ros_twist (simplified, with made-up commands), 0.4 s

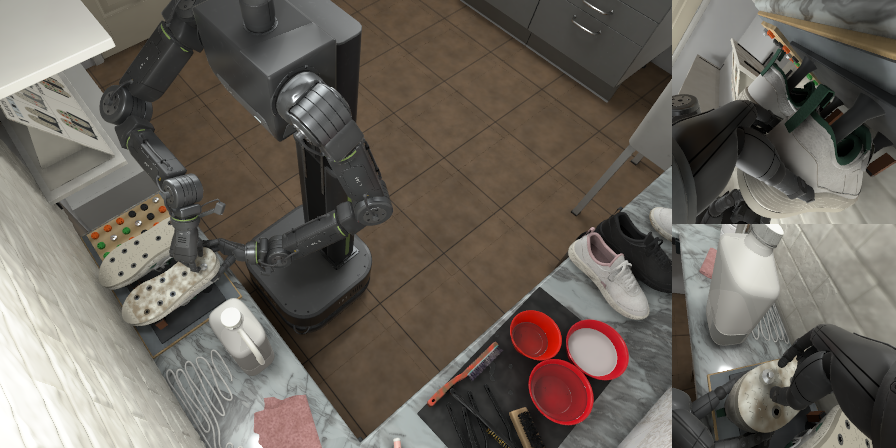R 397 119 205, -7 0 -100, 77 63 -6, 14, tips 8 20 104, 14 57 105, 5 37 54, -8 35 48, -18 34 43. L 390 94 124, 100 0 7, 0 100 0, 66, tips 13 7 104, 17 -69 106, 4 -73 106, -10 -75 102, -23 -72 92. Base. Camera 463 710 1271, -32 -37 -87, -76 65 0

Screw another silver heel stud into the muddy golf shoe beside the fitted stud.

right_twist: {linear: {x: -0.011, y: -0.204, z: 0.022}, angular: {x: -0.01, y: -0.03, z: -0.52}}
right_gripper: {position: 0.017}
right_thumb: {thumb_x: 0.004, thumb_y: 0.001, thumb_z: 0.002}
right_index: {index_x: -0.003, index_y: -0.001, index_z: 0.003}
right_middle: {middle_x: 0.000, middle_y: -0.001, middle_z: 0.007}
right_ring: {ring_x: 0.000, ring_y: 0.001, ring_z: 0.001}
right_little: {little_x: 0.000, little_y: -0.003, little_z: 0.005}
left_twist: {linear: {x: 0.000, y: 0.000, z: 0.000}, angular: {x: 0.00, y: 0.00, z: 0.00}}
left_gripper: {position: 0.051}
left_thumb: {thumb_x: 0.000, thumb_y: 0.000, thumb_z: 0.000}
left_index: {index_x: 0.000, index_y: 0.000, index_z: 0.000}
left_middle: {middle_x: 0.000, middle_y: 0.000, middle_z: 0.000}
left_ring: {ring_x: 0.000, ring_y: 0.000, ring_z: 0.000}
left_little: {little_x: 0.000, little_y: 0.000, little_z: 0.000}
cmd_vel: {linear: {x: 0.000, y: 0.000}, angular: {z: 0.000}}
